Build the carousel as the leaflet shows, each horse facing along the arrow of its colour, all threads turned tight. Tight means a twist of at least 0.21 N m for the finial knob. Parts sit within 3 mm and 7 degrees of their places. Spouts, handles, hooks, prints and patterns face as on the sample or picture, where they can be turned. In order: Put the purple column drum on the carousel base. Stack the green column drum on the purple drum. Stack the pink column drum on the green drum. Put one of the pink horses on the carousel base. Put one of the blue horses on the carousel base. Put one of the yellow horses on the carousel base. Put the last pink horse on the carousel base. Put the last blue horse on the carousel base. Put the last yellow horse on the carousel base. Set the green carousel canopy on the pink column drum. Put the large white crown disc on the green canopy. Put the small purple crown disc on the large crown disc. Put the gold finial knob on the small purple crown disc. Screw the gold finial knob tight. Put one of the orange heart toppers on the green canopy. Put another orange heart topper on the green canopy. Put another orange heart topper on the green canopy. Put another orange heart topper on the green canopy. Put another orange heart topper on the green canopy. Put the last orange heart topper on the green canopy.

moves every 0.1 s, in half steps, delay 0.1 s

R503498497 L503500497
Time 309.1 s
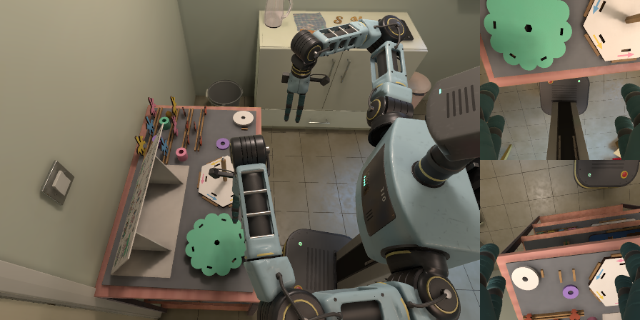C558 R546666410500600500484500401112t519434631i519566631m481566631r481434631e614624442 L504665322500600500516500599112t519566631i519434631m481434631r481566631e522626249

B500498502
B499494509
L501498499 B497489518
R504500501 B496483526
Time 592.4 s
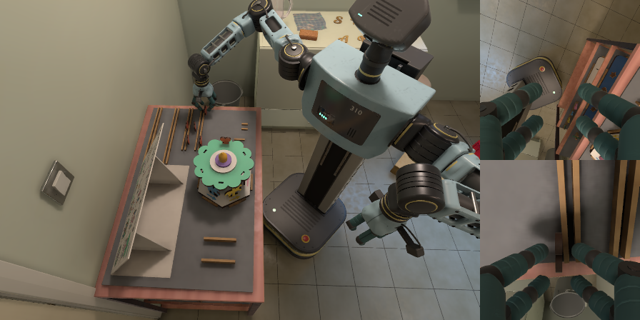C558 R460720459500600500401500511019t518483631i519518631m481517631r481482631e521638498 L576654296500600500406500466033t519525631i519475631m481475631r481525631e647626285

Rt500504500i500496500m500495500r500505500
Rt500504500i500496500m500495500r500505500
Rt500504500i500496500r500505500
Rt500504500i500496500m500495500r500505500
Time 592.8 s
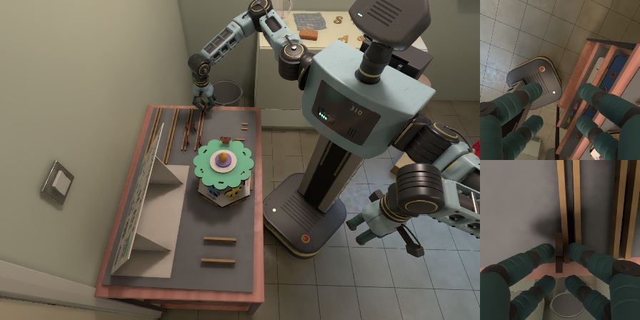C558 R460720459500600500401500511009t518488631i519513631m481512631r481488631e521638498 L576654296500600500406500466033t519525631i519475631m481475631r481525631e647626285

Rt500504500i500496500m500495500r500505500
Rt500504500i500496500r500505500
Rt500499500i500501500m500495500r500504500
Rt500508496i500487494m500488494r500513493
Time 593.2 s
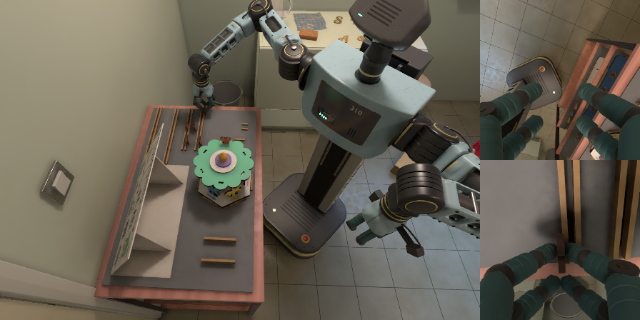C558 R460720459500600500401500511003t518491631i519511631m481508631r481493631e521638498 L576654296500600500406500466033t519525631i519475631m481475631r481525631e647626285

R501496501t500517490i500473484m500475484r500525483
R501482501t500524485i500464475m500466474r500534473
R503462497i500466476
R506442480499504501500t500522487
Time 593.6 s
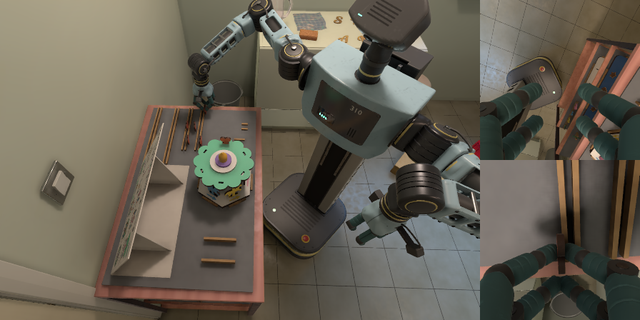C558 R460719459500600500401500511000t518493629i519509630m481505630r481496630e521637498 L576654296500600500406500466033t519525631i519475631m481475631r481525631e647626285

R509428458499506501500m500468475r500532475
R514424425496512501500e493504499
R518426396493516501500e476508493
R521428373489522503500e459514484
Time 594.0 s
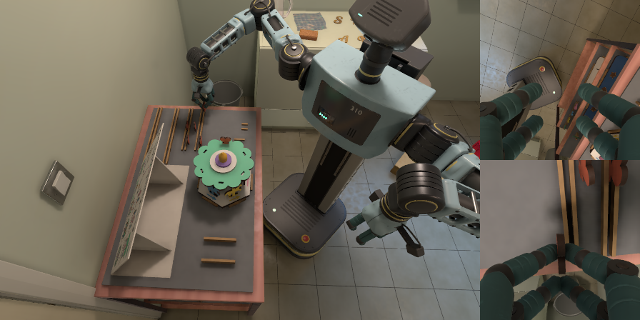C558 R461708452499600499401499515000t518493629i519509630m481505630r481496630e522637498 L576654296500600500406500466033t519525631i519475631m481475631r481525631e647626285

R524426362487524501500e445514478
R524426356486526503500
R526426355486528503500
R527426353484530504500
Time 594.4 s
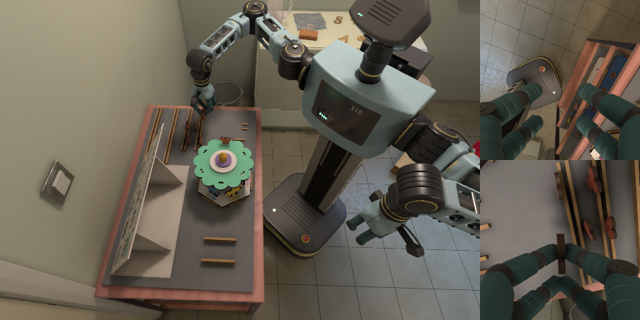C558 R464696429497600493404499528000t518493629i519509630m481505630r481496630e514639495 L576654296500600500406500466033t519525631i519475631m481475631r481525631e647626285

R527426353484530504500
R526426352486528505500
R526428355486528505500
R524434365489524506500
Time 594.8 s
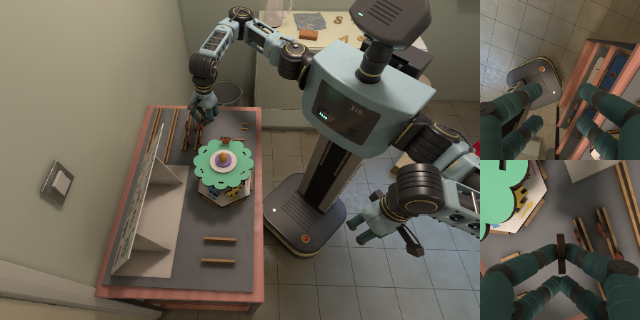C558 R468684405493599487410499543000t518493629i519509630m481505630r481496630e500639486 L576654296500600500406500466033t519525631i519475631m481475631r481525631e647626285

R523446380489520506500
R518478404490516504500
R515510427
R510536456496506501500
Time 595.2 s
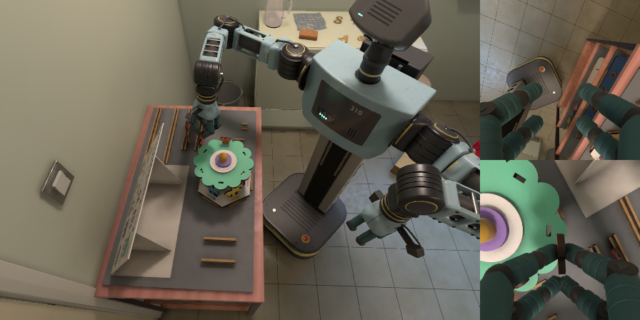C558 R471677386488598483415499553000t518493629i519509630m481505630r481496630e487638472 L576654296500600500406500466033t519525631i519475631m481475631r481525631e647626285

R506544477
R504534493499502501500
hold
hold
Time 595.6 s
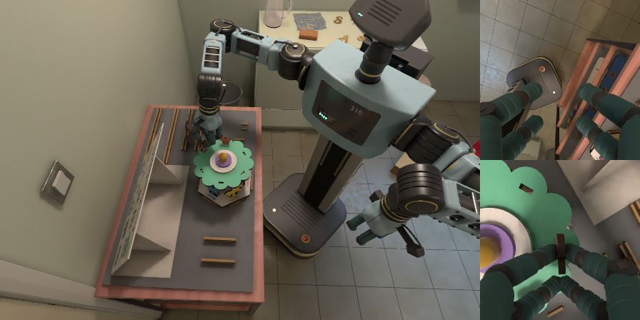C558 R472683382487598482416499555000t518493629i519509630m481505630r481496630e484640468 L576654296500600500406500466033t519525631i519475631m481475631r481525631e647626285

hold
hold
hold
R499504501501504504500t500521488i500466475
R499508501503506509500
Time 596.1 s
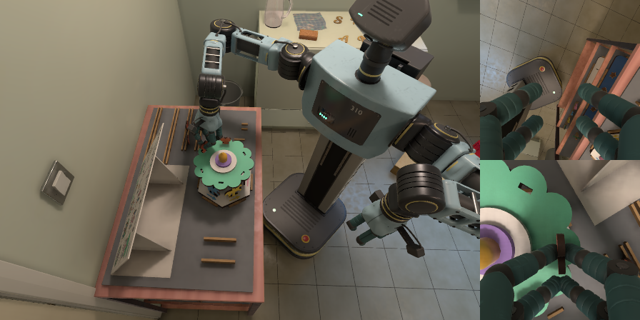C558 R471684382487597482417499555000t518493629i519509630m481505630r481496630e484640468 L576654296500600500406500466033t519525631i519475631m481475631r481525631e647626285

R499510501503506509500
R501508501503504506500
R506506503
R510504504
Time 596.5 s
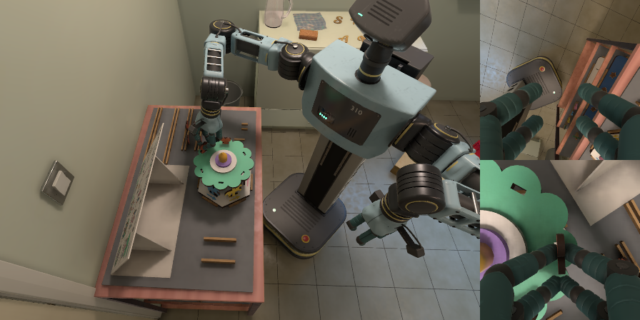C558 R471685382483597484418495558000t518493629i519508630m481505630r481496630e484640467 L576654296500600500406500466033t519525631i519475631m481475631r481525631e647626285

R513502507
R514502509
R513500507503500497500
R504500501516500490500
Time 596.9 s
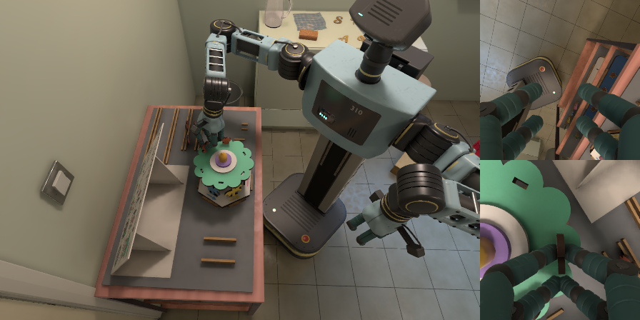C558 R473686383482597484419495558000t518493629i519508630m481505630r481496630e484640468 L576654296500600500406500466033t519525631i519475631m481475631r481525631e647626285

R497498494526500483500
R493498490531500481500
R493500490527500482500
R497506494519500487500
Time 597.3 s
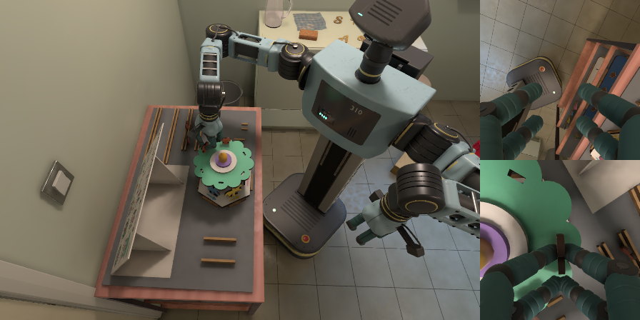C558 R472686382491600497418494557000t518493629i519508630m481505630r481496630e481640461 L576654296500600500406500466033t519525631i519475631m481475631r481525631e647626285

R499508499
R501506501
hold
hold
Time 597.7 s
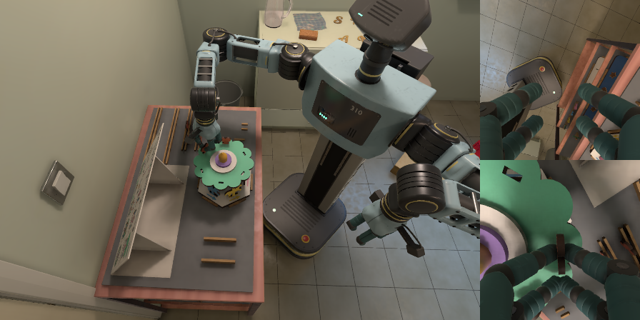C558 R472687382495600503418494557000t518493629i519508630m481505630r481496630e479641456 L576654296500600500406500466033t519525631i519475631m481475631r481525631e647626285

Rt500519489i500468478m500470478r500530478
R501500501t500509496i500484492m500485492r500515492
R501498501t500499500i500501500m500501500r500499500
Rt500497500i500503500m500503500r500497500
Rt500496500i500504500m500504500r500496500
R501496501t500490500i500509500m500510500r500489500
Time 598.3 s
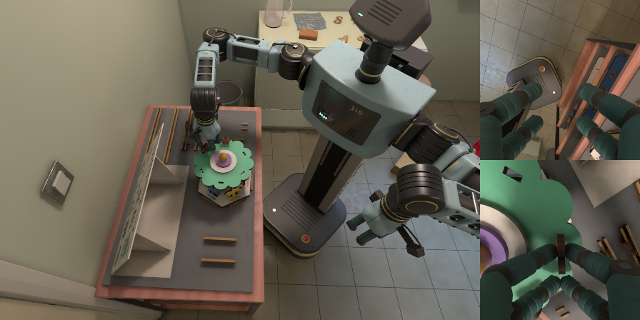C558 R472687382495600503418494557005t518490630i519511630m481508630r481493631e479641456 L576654296500600500406500466033t519525631i519475631m481475631r481525631e647626285

R501484501t500490501i500509500m500510500
R500468503t500494501i500506500r500491500
R498446510500498500500t500498501m500505500r500495500
R491432520500496500500i500500501
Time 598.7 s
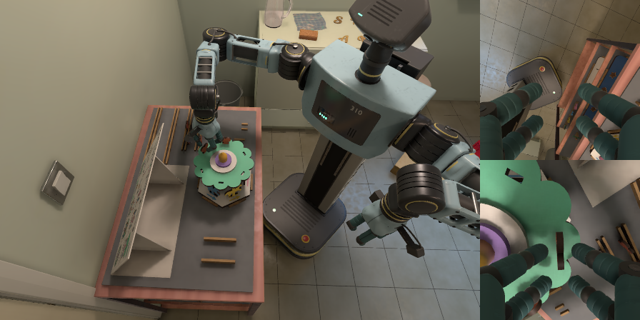C558 R472684382495600503418494557022t518481630i519519630m481517630r481483631e479640456 L576654296500600500406500466033t519525631i519475631m481475631r481525631e647626285

R481442541499492499500
R471470559499486496500
R464512572499482496500
R460552576499480496500
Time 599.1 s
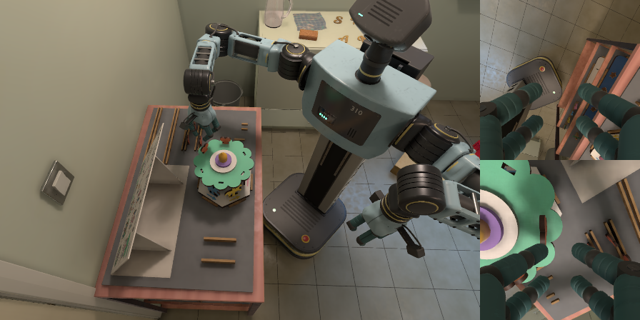C558 R468676388496600502415496552022t518481631i519519631m481519631r481481631e481639460 L576654296500600500406500466033t519525631i519475631m481475631r481525631e647626285

R460586576499478496500
R462610573499480496500
R465618567500482497500
R470612560499484499500
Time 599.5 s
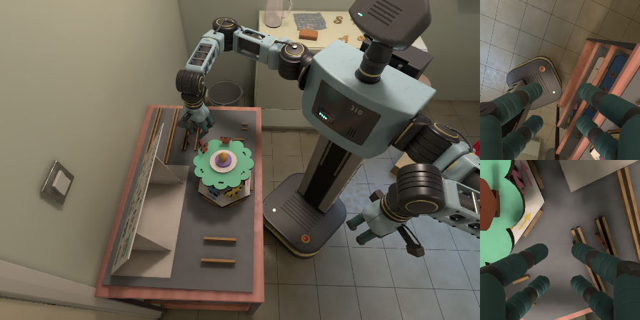C558 R462690400499600500409499542022t518481631i519519631m481519631r481481631e486640471 L576654296500600500406500466033t519525631i519475631m481475631r481525631e647626285

R475590549499488499500
R483564537500492500500
R491538523
hold
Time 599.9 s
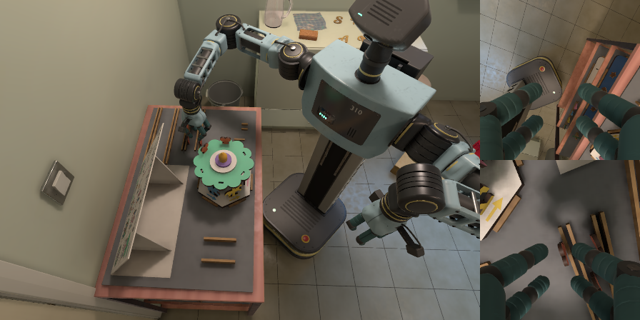C558 R458704407500600500407500536021t518481631i519519631m481519631r481481631e490641476 L576654296500600500406500466033t519525631i519475631m481475631r481525631e647626285

hold
hold
hold
R503504509500490500500t500503500i500497499m500497500r500503500
R504510518500480500500t500505498i500491497m500493498r500507498
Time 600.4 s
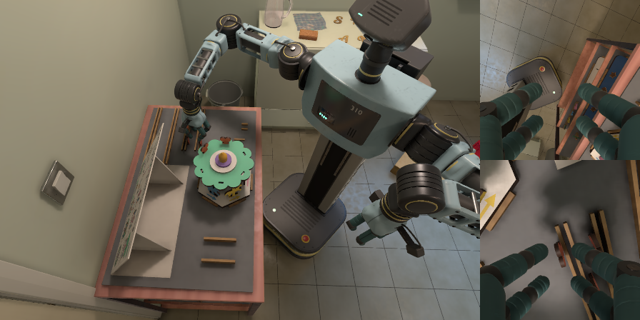C558 R457706408500600500407500536021t518481631i519519631m481519631r481481631e491641477 L576654296500600500406500466033t519525631i519475631m481475631r481525631e647626285

R508522534500462500500t500502500i500498499m500498500r500502500e520500523
R511532545500450500500t500505498i500491497m500492497r500508497e524500527
R509548541500456500500t500498501i500502501m500502501r500498501e518502521
R507560530500470500500t500504499i500493498m500493498r500507498e508504509
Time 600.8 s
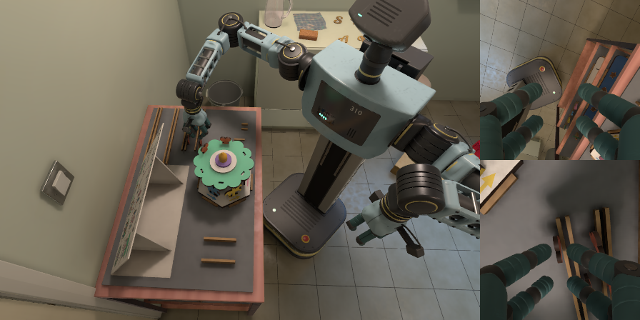C558 R458709413500600500402500520013t518485630i519514630m481514630r481486630e493641480 L576654296500600500406500466033t519525631i519475631m481475631r481525631e647626285

R504558516500484500500t500498501i500504502m500503502r500497502e499504499
R504548507e494506494
R503530503e494504494
Rm500503501r500497501e497502497
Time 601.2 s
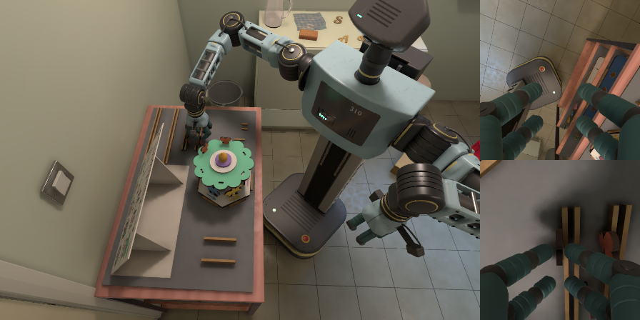C558 R459718416500600500400500506012t518485630i519513630m481513630r481487630e494642481 L576654296500600500406500466033t519525631i519475631m481475631r481525631e647627285

hold
hold
hold
R501500499t500504500i500495500m500495500r500505500
hold
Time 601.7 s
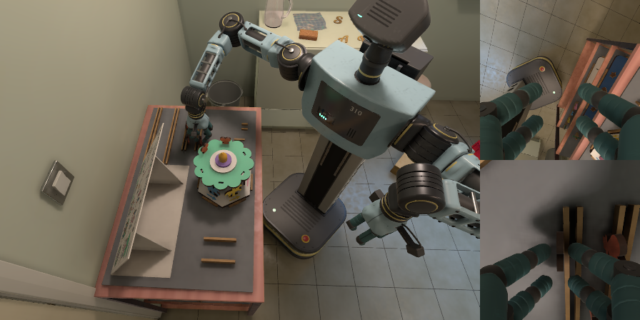C558 R459720416500600500400500506015t518484631i519515631m481516631r481484631e494642481 L576654296500600500406500466033t519525631i519475631m481475631r481525631e647627285

Ri500495500r500505500
Rt500504500i500495500m500495500r500505500
Rt500504500i500495500m500495500r500505500
Ri500495500m500495500r500505500
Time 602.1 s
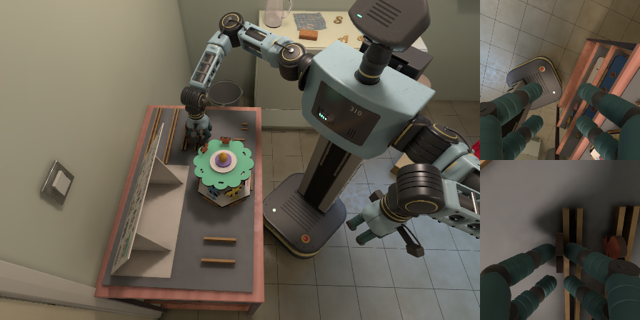C558 R459720416500600500400500506006t518489631i519510631m481511631r481489631e494642480 L576654296500600500406500466033t519525631i519475631m481475631r481525631e647627285

R501500501t500499500i500500499m500495500r500505500
Rt500505498i500491496m500493497r500507497
R501500501t500515493i500477487m500480488r500521488
Rt500523487i500466477m500469477r500532477
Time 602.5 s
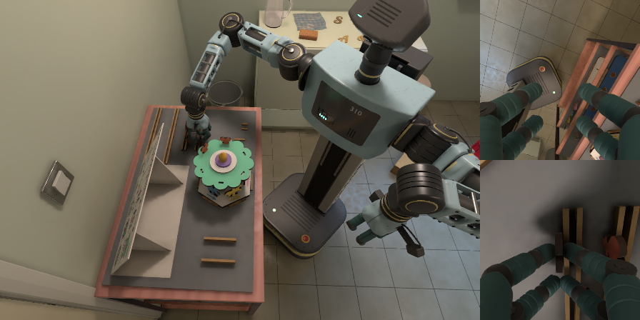C558 R459720416500600500400500506003t518490631i519509631m481507631r481493631e494642480 L576654296500600500406500466033t519525631i519475631m481475631r481525631e647627285

Rt500524485i500465474m500467474r500533474
R503496500i500465474r500533474
R503480500
R501456499t501523487
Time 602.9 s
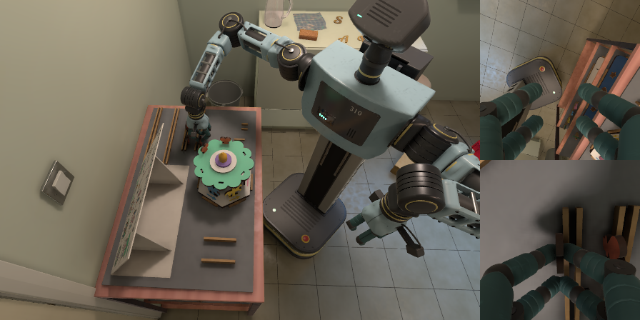C558 R459720416500600500400500506000t518492630i519507631m481505630r481495630e494642480 L576654296500600500406500466033t519525631i519475631m481475631r481525631e647627285

R503426489497498500500
R506400475497494500500
R509382452494488500500
R512372429493482501500
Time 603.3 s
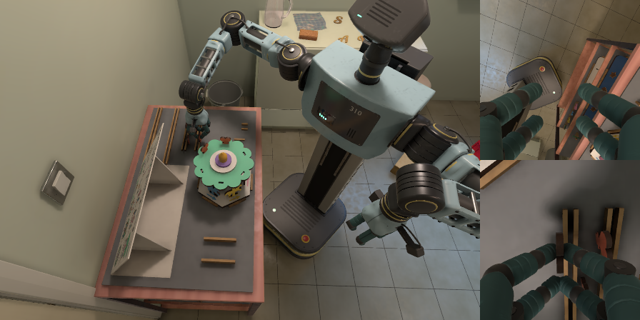C558 R459711415500600499400500505000t519492630i519507631m481505630r481495630e495641481 L576654296500600500406500466033t519525631i519475631m481475631r481525631e647627285

R514368408490474498500
R515366398487470498500e450496437
R517368394487468498500
R517376394486468497500e449482419 Le499496501
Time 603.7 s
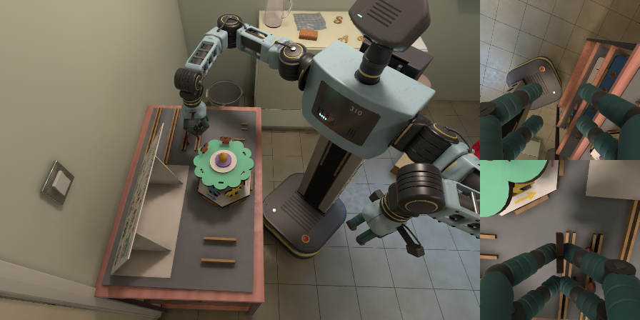C558 R460690401500600494400500493000t519492630i519507631m481505630r481495630e489641475 L576654296500600500406500466033t519525631i519475631m481475631r481525631e647626285

R518400393486466497500
R517426388484464496500
R520464380484462496500
R518500376484464496500
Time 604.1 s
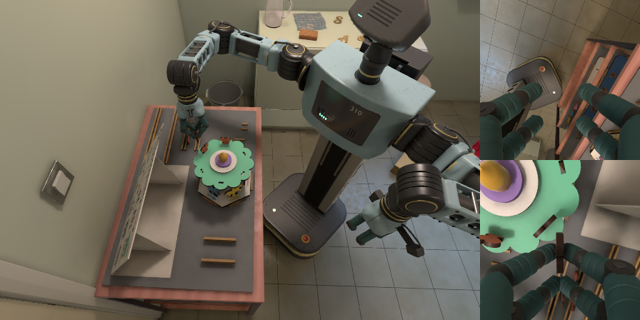C558 R463673384504599487403500475000t519492630i519507631m481505630r481495630e481638462 L576654296500600500406500466033t519525631i519475631m481475631r481525631e647626285

R517534388486470497500
R514558414489478497500
R509566446493486499500
R506562475
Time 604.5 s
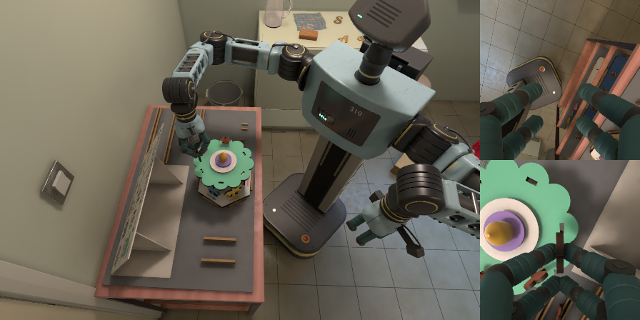C558 R465675365509598481409500458000t519492630i519507631m481505630r481495630e477639449 L576654296500600500406500466033t519525631i519475631m481475631r481525631e647626285

R503542492
R501522499
hold
hold
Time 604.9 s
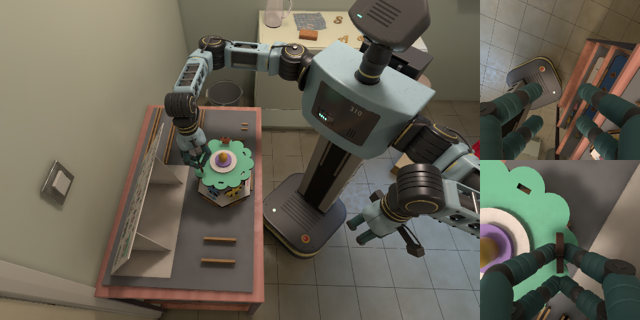C558 R465683362510598480411500455000t519492630i519507631m481505630r481495630e476642447 L576654296500600500406500466033t519525631i519475631m481475631r481525631e647626285

hold
hold
hold
Rt499523487i501464474
R503500503
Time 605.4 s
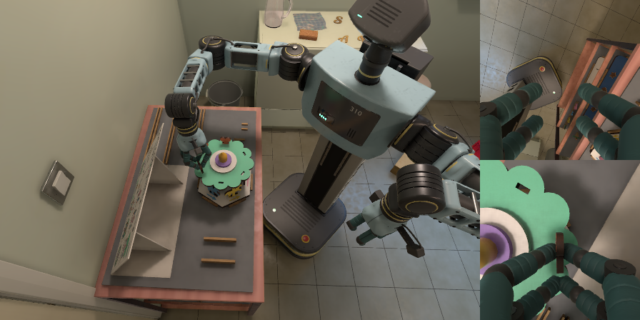C558 R465684362510597480411500455000t519492630i519507631m481505630r481495630e476642447 L576654296500600500406500466033t519525631i519475631m481475631r481525631e647626285

hold
hold
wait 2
R501504501499504504500
R500508503496508507500
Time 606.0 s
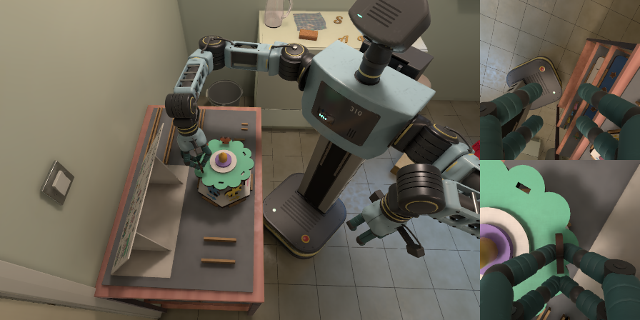C558 R466684362510597480411500455000t518492630i519507631m481505630r481495630e477642447 L576654296500600500406500466033t519525631i519475631m481475631r481525631e647626285

R500510503496508507500
R500508503
R503504506
R503502511
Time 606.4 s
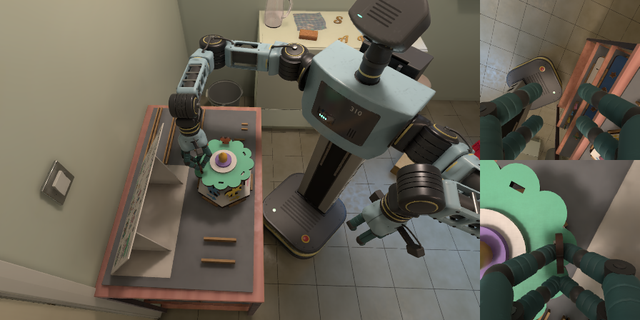C558 R465685362506597478409496458000t518492630i519507631m481505630r481495630e477643449 L576654296500600500406500466033t519525631i519475631m481475631r481525631e647626285

R503502514
R503502517
R503500511507500504500
R504500501521500510500
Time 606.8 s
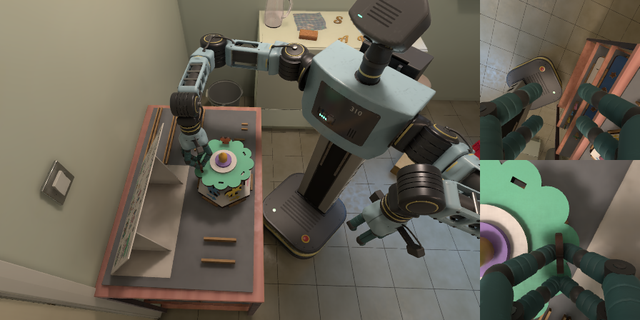C558 R465686364506597478409496459000t518492630i519507631m481505630r481495630e477643451 L576654296500600500406500466033t519525631i519475631m481475631r481525631e647626285

R506498492530500516500
R506498486532500516500e488484433 Le499502499
R506502489527500513500
R503506494517500509500
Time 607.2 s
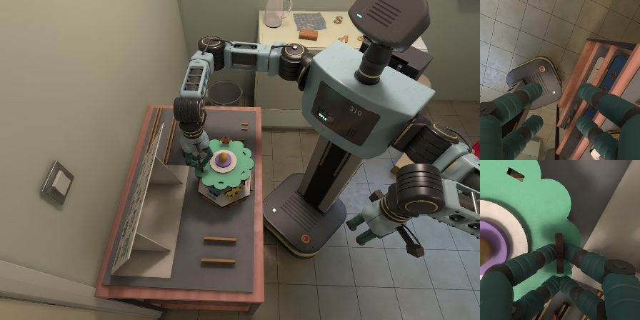C558 R466686363499600490409495458000t518492630i519507631m481505630r481495630e476642444 L576654296500600500406500466033t519525631i519475631m481475631r481525631e647626285

R503508500
hold
hold
hold
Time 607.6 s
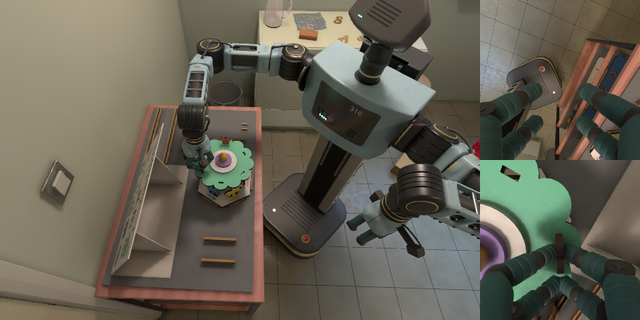C558 R466687363496600497409495458000t518492630i519507631m481505630r481495630e475640440 L576654296500600500406500466033t519525631i519475631m481475631r481525631e647626285

R501500501t501517491i501471482m500474483r500526483
Rt500506497i500489495m500491495r500510495
Rt500499500i500501500m500501500r500499500
R501498501t500497500i500503500m500503500r500497500
Rt500495500i500505500m500504500r500495500
R501496501t500489500i500511499m500510500r500489500
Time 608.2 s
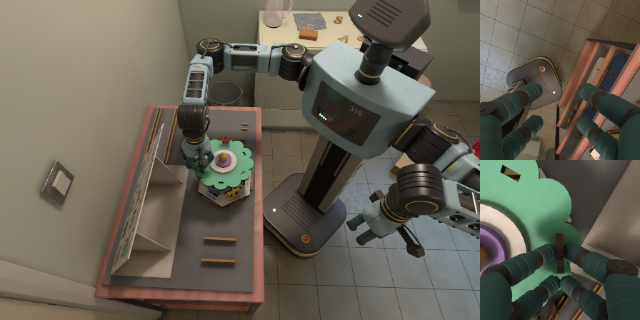C558 R466687363496600498409495458005t518489630i519510631m481507630r481492631e475640440 L576654296500600500406500466033t519525631i519475631m481475631r481525631e647626285

R501484501i500510500m500510501
R501468504t500495501i500507500m500509501r500492501
R498446516i500502500
R494432531499502501500r500498500
